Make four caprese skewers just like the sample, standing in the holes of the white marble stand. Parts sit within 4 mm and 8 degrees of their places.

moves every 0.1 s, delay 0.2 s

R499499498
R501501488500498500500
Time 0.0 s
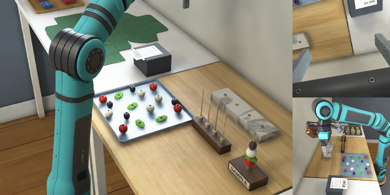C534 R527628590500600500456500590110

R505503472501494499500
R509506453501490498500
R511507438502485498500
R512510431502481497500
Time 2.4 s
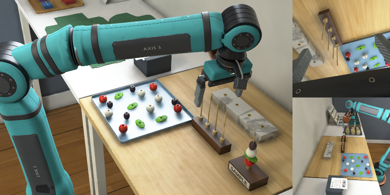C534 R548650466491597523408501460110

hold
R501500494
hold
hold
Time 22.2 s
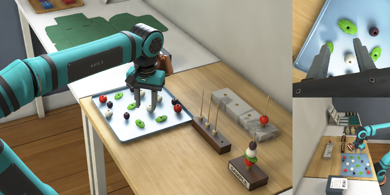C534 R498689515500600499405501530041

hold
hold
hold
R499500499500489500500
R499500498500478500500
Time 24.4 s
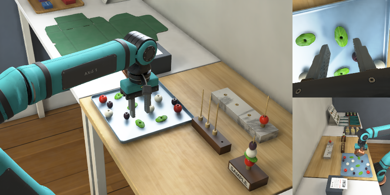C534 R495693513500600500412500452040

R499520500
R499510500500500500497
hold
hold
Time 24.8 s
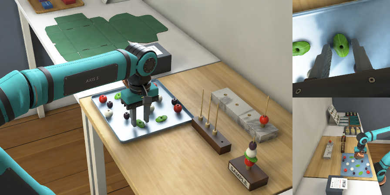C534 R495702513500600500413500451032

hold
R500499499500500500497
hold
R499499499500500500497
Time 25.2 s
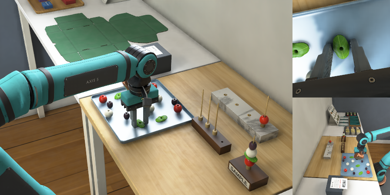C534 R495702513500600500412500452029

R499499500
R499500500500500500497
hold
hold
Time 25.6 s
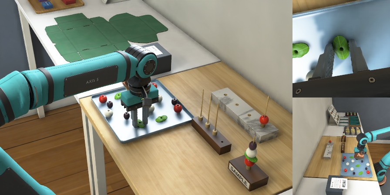C534 R495702513500600500412500452026

hold
R500483500
R502467499
R511449499
R522443498
R536444497
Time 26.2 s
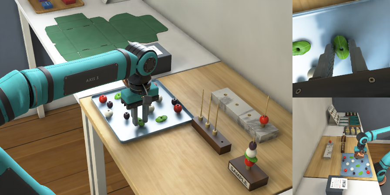C534 R496696513500600500412500452026

R546449496500501500500
R554455495
R558460494
R562465493499501499500
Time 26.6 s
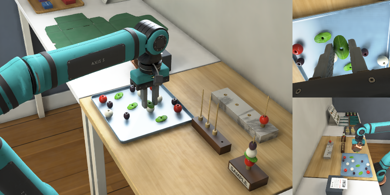C534 R507678512500600501412500452026

R564469493
R566474493499502499500
R567477493
R568481493
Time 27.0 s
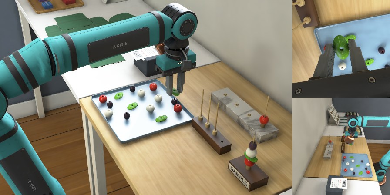C534 R527667510500600500412500453025

R568484493500501499500
R569488492
R569492492
R570496492499501500500
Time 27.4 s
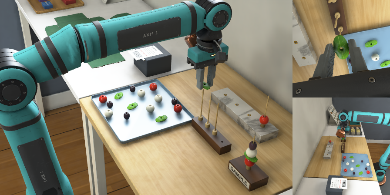C534 R550661507500600500411500454025

R570501493
R568506493
R563509493500501499500
R551511494
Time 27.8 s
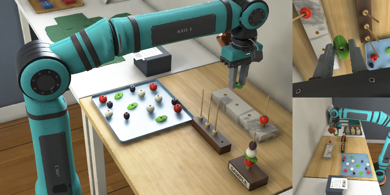C534 R573660504499600500411499455025

R538510496
R522507498
hold
R502500500
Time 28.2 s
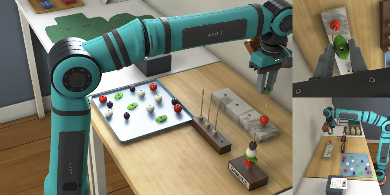C534 R590663502500600500410500456025

hold
hold
hold
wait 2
R498498500
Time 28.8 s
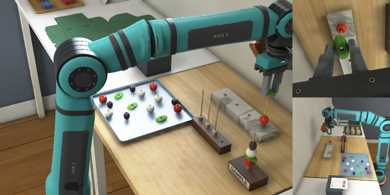C534 R591664502500600500410500456025

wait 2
R499503500
R499507500
R499512500
R499515500
R499522500
R499530500
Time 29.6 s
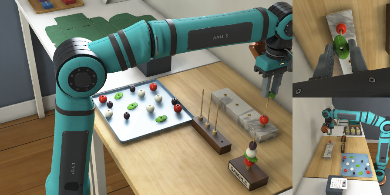C534 R592667502500600500410500456025

R498536500
R499538500
R499533500
R499527500
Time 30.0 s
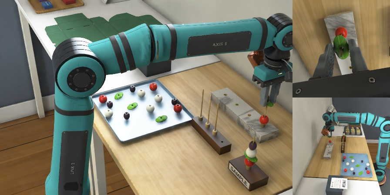C534 R592677502500600500410500456025

R499516500
hold
hold
hold
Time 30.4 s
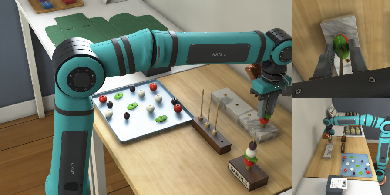C534 R592686502500600500410500456025

R499499500500500500514
hold
hold
hold
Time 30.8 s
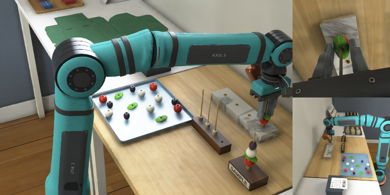C534 R592686502500600500410500456040

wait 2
R498483500
R498466500
R497447500
R493439501
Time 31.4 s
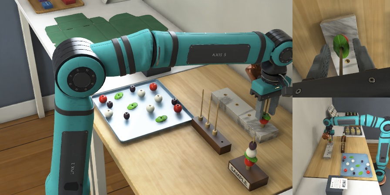C534 R591682502500600500410500456040

R480442503
R464451506
R447466508500502500500
R437480510500505500503
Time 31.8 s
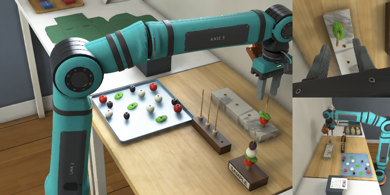C534 R587664503500600500410500456040

R432492511500511500500
R430500512500517500500
R430505511500523501500
R430509511500526501500
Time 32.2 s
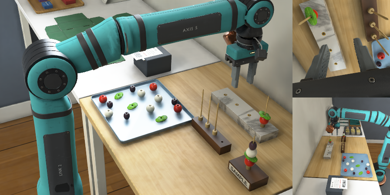C534 R566659507501600500406501465043

R431512510501529501500
R431514511501531500500
R431516510501533500500
R432517511500535500500
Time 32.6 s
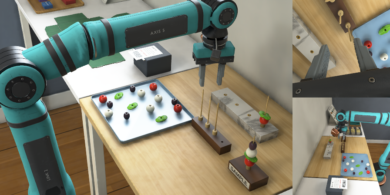C534 R543663511500600500400500496043

R433519510500535500500
R433520510501536500500
R433521510501535500500
R433522510501535501500
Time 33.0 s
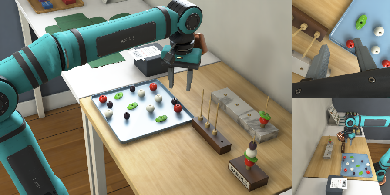C534 R521669515501600499407501536043

R434523510501534501500
R434524510501532501500
R434524510501530500500
R435525510501527500500
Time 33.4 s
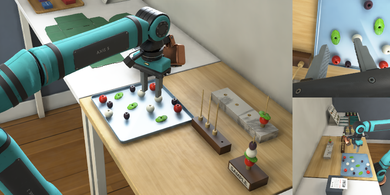C534 R499677519501600500428501569043

R437526510501524501500
R441526510501520501500
R451523508500513501500
R463518506
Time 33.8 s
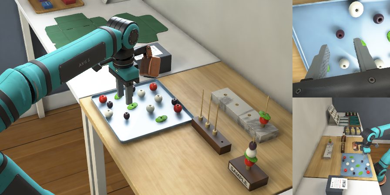C534 R478686523501600500450500587043

R478511504500502501500
hold
hold
R499500501
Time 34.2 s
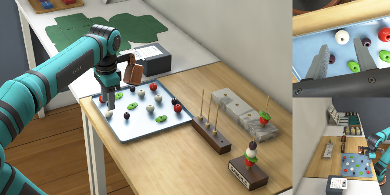C534 R469691525501600500456501590043

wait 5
R500500500
hold
hold
R500511500
R501522500500500500497
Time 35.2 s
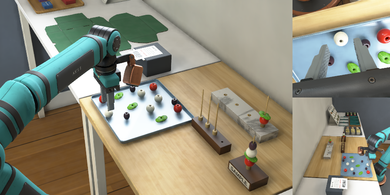C534 R469691525500600500456500590043

R501529500
R500527500500500500497
R500518500
R499509500501500500497
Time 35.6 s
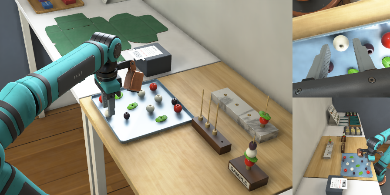C534 R469699525500600500456500590036

hold
hold
hold
R500499500500500500497
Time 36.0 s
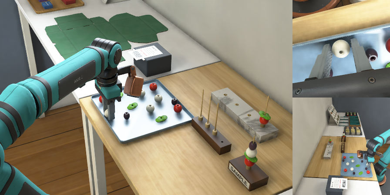C534 R469702525500600500456499590033

R500499500500500500496
R500499500500500500497
hold
R499500500500500499497
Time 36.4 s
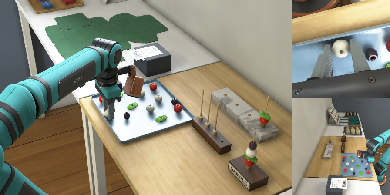C534 R469701525500600501456499590028

hold
hold
hold
R501486500500499500500
R505473499500497500500
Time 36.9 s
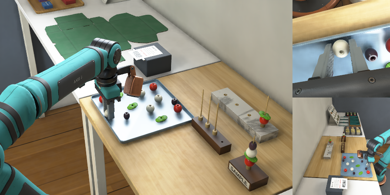C534 R469701525500600501456500590027

R518461497500492500500
R532459495499488500500
R546460493499484500500
R555462491499481500500
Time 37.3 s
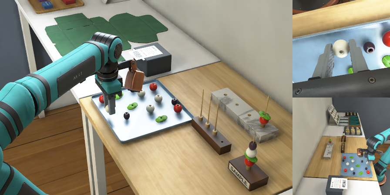C534 R472693524500600501451500587027

R560465490500478500500
R562468489500476500500
R563470490500474499500
R564472489499473499500
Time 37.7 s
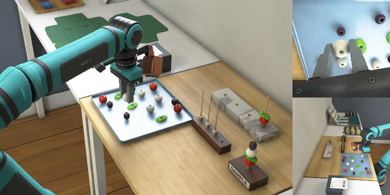C534 R490681521499600501433499575027

R565473489499471499500
R566475489499470499500
R567477489500470499500
R567479488500470499500
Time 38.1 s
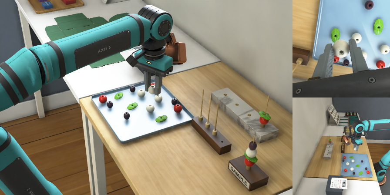C534 R511672517499600501414499550027

R567481488500470499500
R568482488499470499500
R568485488499471499500
R569487488499472499500
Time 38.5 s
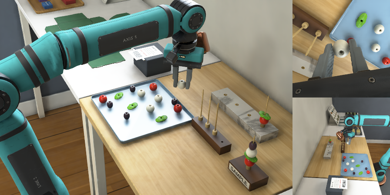C534 R533665513499600501402499518027

R568490488500473499500
R568492488500474499500
R568495488500476499500
R569498488499479499500
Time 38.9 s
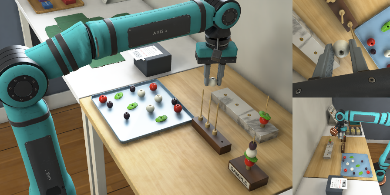C534 R556661509500600501401500486027

R567503488499482500500
R563506489499485500500
R552508491500489500500
R539507493
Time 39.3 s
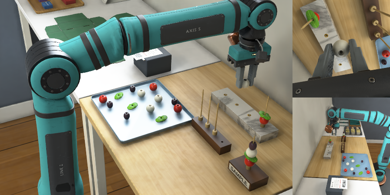C534 R579661505500600500407500462027

R522505496
hold
hold
hold
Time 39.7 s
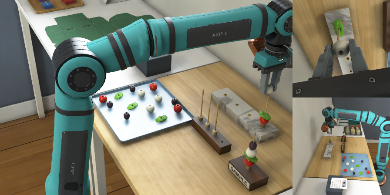C534 R591663502499600500410500456027

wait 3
R499498500
hold
hold
R498504500
R498509500
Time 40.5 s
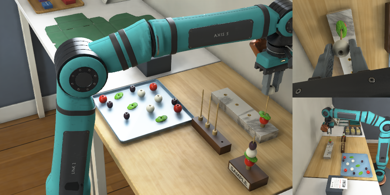C534 R592663502500600500410500456027

R498517500
R499522500
R499531499
R499537500
